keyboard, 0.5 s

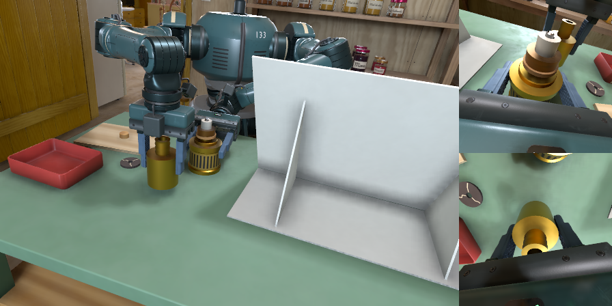R -107 306 539, -1 100 0, 97 1 -24, 62. L -31 312 632, -24 25 -94, -97 0 25, 74. Base. Camera 364, 4 45 89, 100 -9 0

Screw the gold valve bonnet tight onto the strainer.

R> d25 r85 w33 q18 x9 L> x11
